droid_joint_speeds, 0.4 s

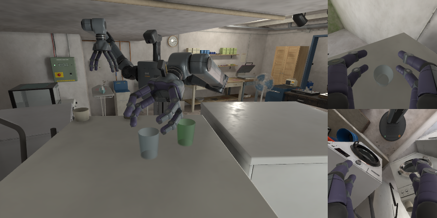R joints 16 136 15 116 -36 95 118, 380 -234 1538, 0 0 -100, 0 100 0, 151, tips 22 -87 176, 22 87 176, -22 87 176, -22 -87 176. L joints 89 51 -67 60 -105 48 -87, 943 378 1477, 86 -8 -50, -9 -100 0, 79, tips 22 50 176, 22 -49 176, -22 -49 176, -22 49 176. Torso joints 872. Camera 1338 591 1655, -88 -36 -31, -38 92 1

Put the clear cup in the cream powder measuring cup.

[-0.01, 0.00, 0.00, -0.01, 0.00, 0.00, -0.01, 0.00, 0.000, 0.000, 0.000, 0.000, 0.000, 0.000, 0.000, 0.000, 0.000, 0.000, 0.000, 0.000, -0.09, 0.07, -0.02, 0.13, -0.04, -0.08, 0.09, 0.54, 0.000, -0.018, 0.002, 0.000, 0.022, 0.000, 0.000, 0.022, 0.000, 0.000, -0.022, 0.000, 0.000]
